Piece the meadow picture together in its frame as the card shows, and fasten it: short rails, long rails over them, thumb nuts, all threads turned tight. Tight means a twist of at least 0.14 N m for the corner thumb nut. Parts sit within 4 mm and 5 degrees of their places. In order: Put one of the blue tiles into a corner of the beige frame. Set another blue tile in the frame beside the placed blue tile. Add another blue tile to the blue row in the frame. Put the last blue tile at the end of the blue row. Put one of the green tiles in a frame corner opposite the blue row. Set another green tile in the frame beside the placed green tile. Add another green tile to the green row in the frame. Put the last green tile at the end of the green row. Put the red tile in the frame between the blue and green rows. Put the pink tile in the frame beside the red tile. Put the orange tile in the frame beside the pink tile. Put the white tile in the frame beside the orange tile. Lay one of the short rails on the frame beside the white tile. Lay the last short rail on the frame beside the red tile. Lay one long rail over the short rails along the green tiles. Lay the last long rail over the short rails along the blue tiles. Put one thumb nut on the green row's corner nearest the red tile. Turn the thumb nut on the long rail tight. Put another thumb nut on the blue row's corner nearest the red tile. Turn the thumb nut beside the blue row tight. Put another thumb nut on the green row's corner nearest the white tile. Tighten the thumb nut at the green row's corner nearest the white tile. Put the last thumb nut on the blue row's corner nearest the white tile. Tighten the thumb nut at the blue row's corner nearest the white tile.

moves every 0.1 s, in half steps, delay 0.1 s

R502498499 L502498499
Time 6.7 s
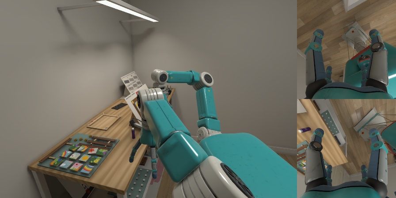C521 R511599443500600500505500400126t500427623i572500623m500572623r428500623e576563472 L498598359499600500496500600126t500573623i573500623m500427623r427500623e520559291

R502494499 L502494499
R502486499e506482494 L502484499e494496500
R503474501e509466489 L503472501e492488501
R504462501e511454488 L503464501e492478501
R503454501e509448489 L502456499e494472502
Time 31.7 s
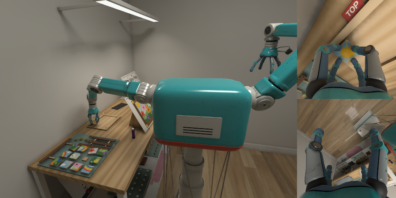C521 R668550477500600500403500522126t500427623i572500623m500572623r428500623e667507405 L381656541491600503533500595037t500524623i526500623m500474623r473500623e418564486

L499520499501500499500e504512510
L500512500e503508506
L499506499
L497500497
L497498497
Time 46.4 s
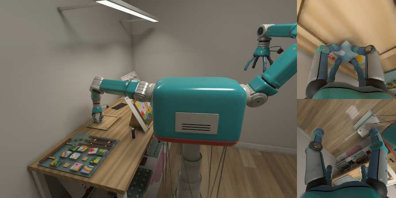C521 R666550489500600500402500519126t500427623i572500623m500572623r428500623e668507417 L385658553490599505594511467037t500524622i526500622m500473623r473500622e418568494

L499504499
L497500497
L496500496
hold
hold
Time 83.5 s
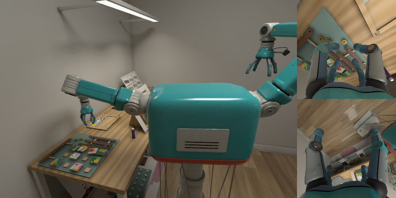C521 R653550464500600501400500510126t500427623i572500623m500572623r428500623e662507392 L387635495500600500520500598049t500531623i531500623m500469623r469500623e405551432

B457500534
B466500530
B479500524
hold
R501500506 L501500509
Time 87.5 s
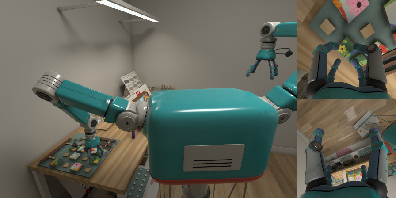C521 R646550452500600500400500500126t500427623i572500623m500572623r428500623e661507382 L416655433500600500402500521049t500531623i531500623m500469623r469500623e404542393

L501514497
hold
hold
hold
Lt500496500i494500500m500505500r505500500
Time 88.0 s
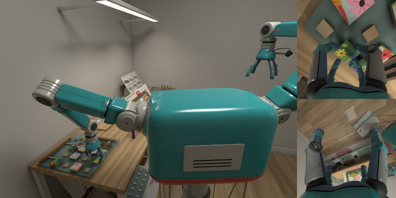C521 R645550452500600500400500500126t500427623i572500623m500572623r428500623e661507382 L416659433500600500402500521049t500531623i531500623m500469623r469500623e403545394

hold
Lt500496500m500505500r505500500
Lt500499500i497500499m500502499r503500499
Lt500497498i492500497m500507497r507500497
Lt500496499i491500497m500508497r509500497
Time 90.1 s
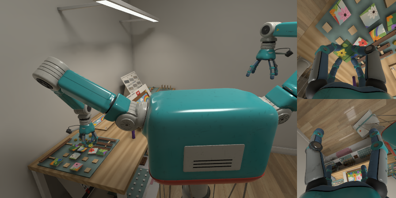C521 R645550452500600500400500500126t500427623i572500623m500572623r428500623e661507382 L410635438500600500402500521037t500525622i526500623m500475623r474500623e412528389

hold
hold
hold
L497500499
hold
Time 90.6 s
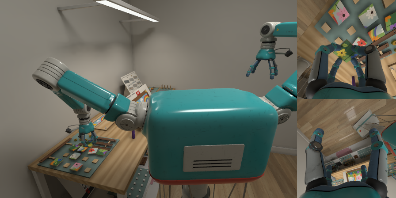C521 R645550452500600500400500500126t500427623i572500623m500572623r428500623e661507382 L409635438500600500402500521037t500525622i526500623m500475623r474500623e412528389

hold
hold
B504500496
B515500486
B529499470
R503502512 L503500512 B541499456
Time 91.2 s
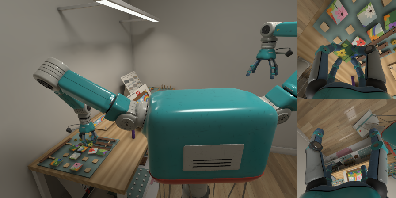C521 R646549452500600501400500502126t500427623i572500623m500572623r428500623e661507384 L410635442500600501402500522037t500525622i526500623m500475623r474500623e412528394

B551499447
B555499440
B555498438
L501498502 B548497446
B538496458
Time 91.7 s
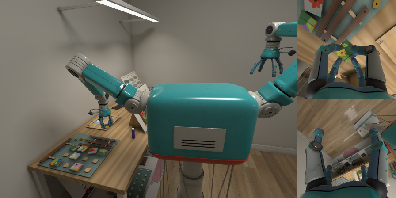C521 R659550462500600501402500519126t500427623i572500623m500572623r428500623e661508390 L424636493500600500408500539037t500525622i526500623m500475623r474500623e418529444

L497496494 B525495478
hold
R497496492 L495496490
hold
hold
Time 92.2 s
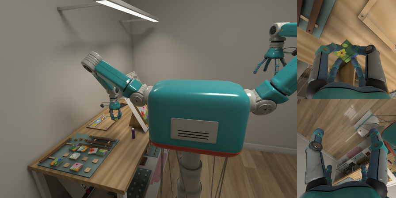C521 R665550463500600500404500527126t500427623i572500623m500572623r428500623e660508391 L433636514500600500411500546037t500525622i526500623m500475623r474500623e422528466

hold
hold
hold
hold
hold
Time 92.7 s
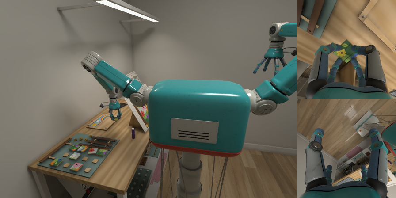C521 R665550464500600500404500527126t500427623i572500623m500572623r428500623e661507392 L433635514500600500411500546037t500525622i526500623m500475623r474500623e422528466

hold
L499498507 B500500500
L496498510
L493498516
L493498521
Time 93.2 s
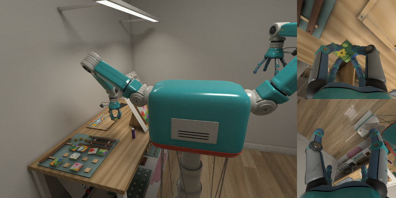C521 R665550464500600500404500527126t500427623i572500623m500572623r428500623e661507392 L433635515500600500411500546037t500525622i526500623m500475623r474500623e422529466

L492498528500508500500
L489498531500516500500
L487498534500528500500
L487498537500540497500
L487496543500552497500
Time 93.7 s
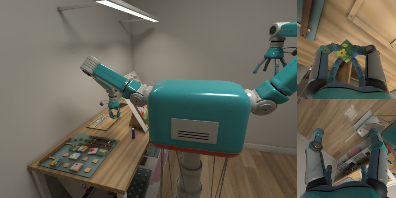C521 R665550464500600500404500527126t500427623i572500623m500572623r428500623e661507392 L430636522500600500417500556037t500525622i526500623m500475623r474500623e419535468

L485496547501558499500
L484498546501564499500
L484498546500570497500
L485498544500574497500
L485498544501578496500
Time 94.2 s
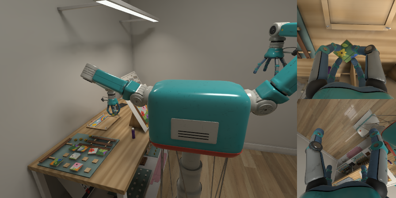C521 R665550464500600501404500527126t500427623i572500623m500572623r428500623e661507392 L426635535502600499460501592037t500525622i526500623m500475623r474500623e416545473

L485498547503582497500
L485498547503584497500
L484498546503584497500
L484498546504586496500
L485500544504586496500
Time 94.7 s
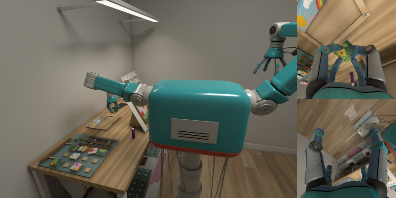C521 R665550464500600501404500527126t500427623i572500623m500572623r428500623e661507392 L422635547504600499534500594037t500525622i526500623m500475623r474500623e414558480

L485502544504584496500
L485506544504582496500
L485512544504580496500
L485518541504576496500
L487524537504572496500
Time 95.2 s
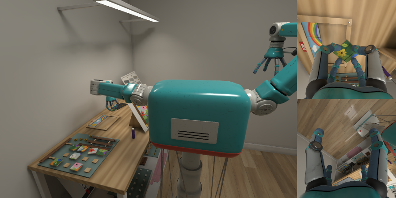C521 R665550464500600501404500527126t500427623i572500623m500572623r428500623e661507392 L419637560507600498590494543037t500525622i526500623m500475623r474500623e418570489

L489530531506566497500
L492534526506560497500
L493536519504552498500
L495536511504544498500
L497534506503532497500
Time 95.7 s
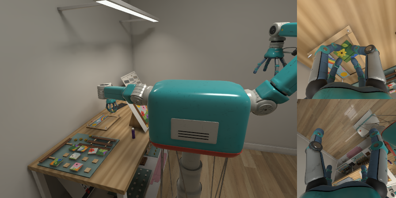C521 R665550464500600501404500527126t500427623i572500623m500572623r428500623e661507392 L416646568509600497599491486037t500525622i526500623m500475623r474500623e424580499

L497530503501518499500
L499526501501508501500
L500522500
L499516499
L499512499
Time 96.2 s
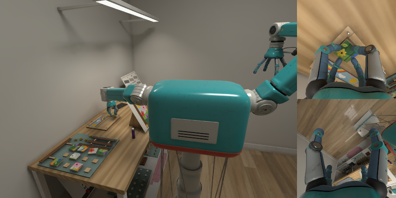C521 R665550464500600500404500527126t500427623i572500623m500572623r428500623e661507392 L416654569509600497595491470037t500525622i526500623m500475623r474500623e428585501

hold
hold
hold
hold
hold
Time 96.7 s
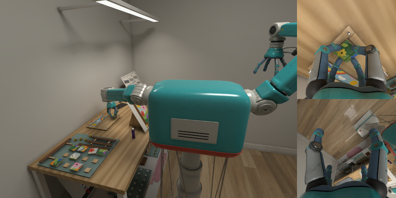C521 R665550464500600500404500527126t500427623i572500623m500572623r428500623e661507392 L415656569509600497595491470037t500525622i526500623m500475623r474500623e428586502

hold
L501498499
hold
hold
hold
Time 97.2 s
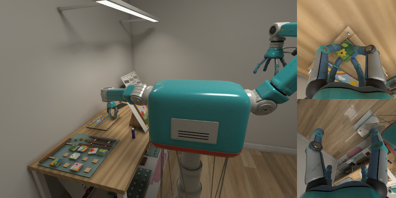C521 R665550464500600500404500527126t500427623i572500623m500572623r428500623e661507392 L416656569509600497595491470037t500525622i526500623m500475623r474500623e428586502

hold
hold
L500496500
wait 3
L500502494501504499500
L500508492501506499500
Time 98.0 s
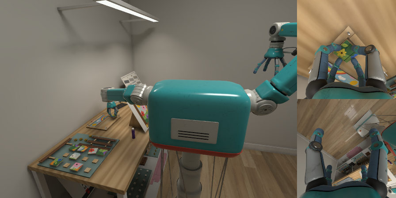C521 R665550464500600500404500527126t500427623i572500623m500572623r428500623e661507392 L416656569509600497595491470037t500525622i526500623m500475623r474500623e428586502

L498512493
L500514497
L500510500
L500504500
L503500500
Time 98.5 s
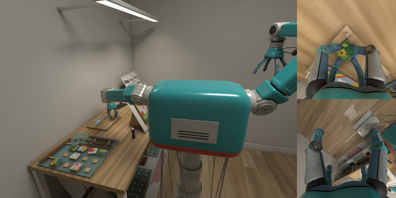C521 R665550464500600500404500527126t500427623i572500623m500572623r428500623e661507392 L416660568509600498594491467037t500525622i526500623m500475623r474500623e428588501

hold
L503498500
hold
hold
hold
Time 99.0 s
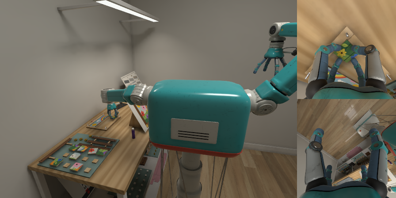C521 R665550464500600500404500527126t500427623i572500623m500572623r428500623e661507392 L416660568509600498594491467037t500525622i526500623m500475623r474500623e428588501

hold
Lt500498499i493500497m500506498r507500498
Lt500503500i500500499m500499499r500500499
Lt500506501i504500500m500495500r496500500
Lt500506501i505500500m500494500r495500500
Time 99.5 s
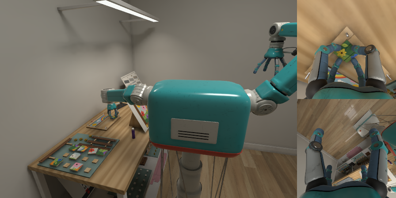C521 R665550464500600500404500527126t500427623i572500623m500572623r428500623e661507392 L416660568509600498594491467037t500525622i526500623m500475623r474500623e428588501

Lm500494501r495500501
Lm500497501
hold
hold
L499474499
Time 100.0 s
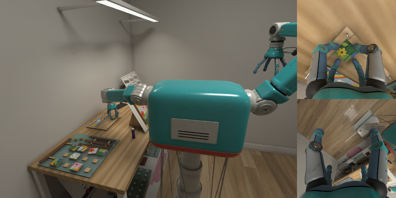C521 R665550464500600500404500527126t500427623i572500623m500572623r428500623e661507392 L416660568509600498594491467049t500531623i531500623m500469623r469500623e428588501

L499444499502500504500
L500414497503500508500
L500398492503500511500
L495410479502500510500
L492432470500500508500
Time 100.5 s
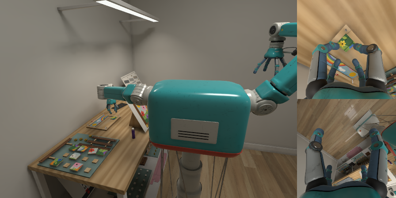C521 R665550464500600500404500527126t500427623i572500623m500572623r428500623e661507392 L416644568504600499594496467049t500531623i531500623m500469623r469500623e423578497

L494464477
hold
L500498500500500500500
hold
B500500501
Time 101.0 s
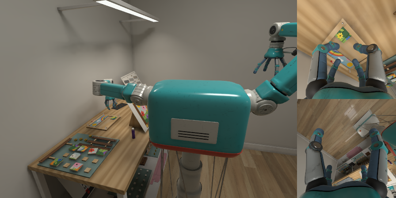C521 R665550464500600500404500527126t500427623i572500623m500572623r428500623e661507392 L415635564500600500595500467049t500531623i531500623m500469623r469500623e419571492

B496500510
B490500526
L496496493 B484500544
R496496493 L496496490 B478501556
L497498494 B475502564
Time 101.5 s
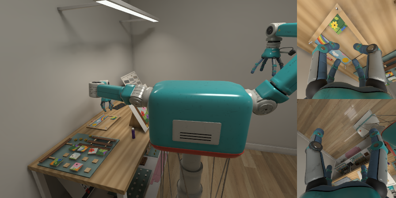C521 R662550467500600500402500521126t500427623i572500623m500572623r428500623e662507395 L406635551500600499596500473049t500531623i531500623m500469623r469500623e415571479

R500498503 L499498498 B476503571
B479503571
B483504562
B488505546
L502498503
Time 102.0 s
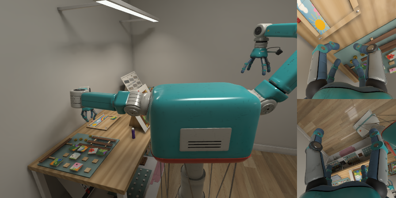C521 R650550475500600501400500503126t500427623i572500623m500572623r428500623e664507404 L383635510500600500600500491049t500531623i531500623m500469623r469500623e406571441

R501498502
R503498501 L504500507
L504498502
hold
hold
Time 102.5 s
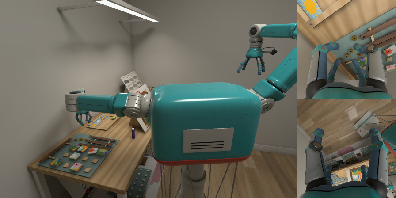C521 R648550478500600500400500498126t500427623i572500623m500572623r428500623e664507408 L380635501500600499600500496049t500531623i531500623m500469623r469500623e404571433

hold
hold
hold
R500498496
L498498492 B500500500
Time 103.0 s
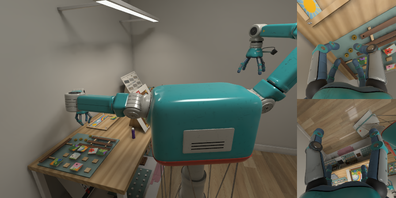C521 R648550478500600500400500498126t500427623i572500623m500572623r428500623e664507408 L379635501500600500600500496049t500531623i531500623m500469623r469500623e404571433

R500498500 L493498476
L489496451500494500500
L481496426500480500500
L476496408500464500500
L474496396500452500500
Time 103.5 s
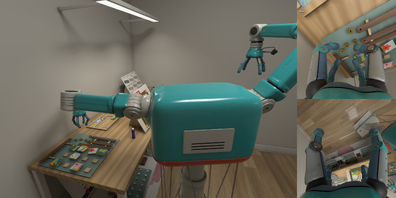C521 R647550478500600500400500498126t500427623i572500623m500572623r428500623e664507407 L377635490500600499600500503049t500531623i531500623m500469623r469500623e403565424

L472496389500442500500
L472496389500436500500
L471496390500432500500
L471498390500428500500
L471502390500430500500
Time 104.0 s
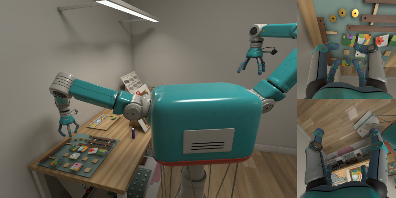C521 R647550478500600500400500498126t500427623i572500623m500572623r428500623e664507408 L369635461500600500584500555049t500531623i531500623m500469623r469500623e407543413

L471512390500434500500
L473526398500440500500
L479550422500450500500
L487566448500462500500
L493562474500480500500
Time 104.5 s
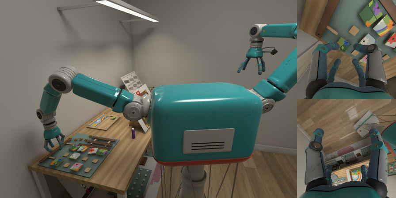C521 R648550478500600500400500498126t500427623i572500623m500572623r428500623e664507408 L362642435500600500539500592049t500531623i531500623m500469623r469500623e409539411

L498544492500492500500
R502498499 L502520499
hold
L500498500
hold
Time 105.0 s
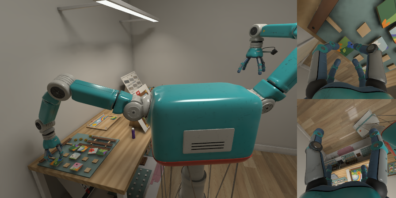C521 R648550478500600500400500498126t500427623i572500623m500572623r428500623e664507408 L361652431500600500530500595049t500531623i531500623m500469623r469500623e406546411

hold
hold
hold
L496514497
L495532496
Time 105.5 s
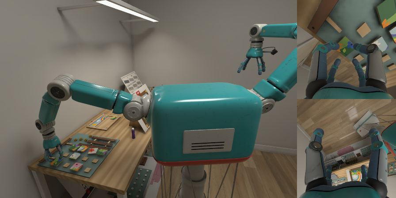C521 R648550478500600500400500498126t500427623i572500623m500572623r428500623e664507408 L361652431500600500530500595049t500531623i531500623m500469623r469500623e406546411

L496536497
L497528499
L499514498
hold
hold
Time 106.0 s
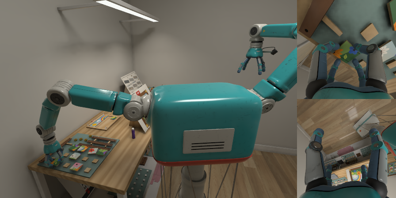C521 R648550478500600500400500498126t500427623i572500623m500572623r428500623e664507408 L360660431500600500530500595049t500531623i531500623m500469623r469500623e404552411

L501498497
Lt500496500i496500500m500504500r504500500
Lm500505500r505500500
Lt500495500i496500500m500505500r505500500
Lt500498499m500504499r503500499
